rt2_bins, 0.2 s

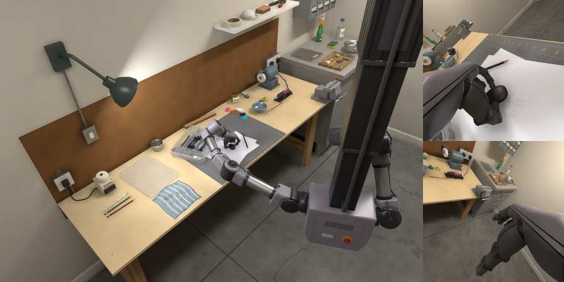R 508 -104 369, 0 0 -100, 100 0 0, 96, tips 15 -12 123, 26 105 124, 5 106 125, -16 106 122, -40 102 103. L 414 620 8, 0 1 -100, -73 68 0, 17, tips 15 -24 109, 23 -67 110, 5 -45 63, -12 -43 56, -28 -40 51. Base. Camera -1059 239 1293, 73 26 -63, 27 -96 -7

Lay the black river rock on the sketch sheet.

0 128 128 128 128 128 128 0 128 128 128 128 128 128 128 128 128 128 128 128 128 128 128 128 128 126 128 128 126 249 128 128 128 128 128 128 128 128 128 128 128 128 128 128 128 128 128 128
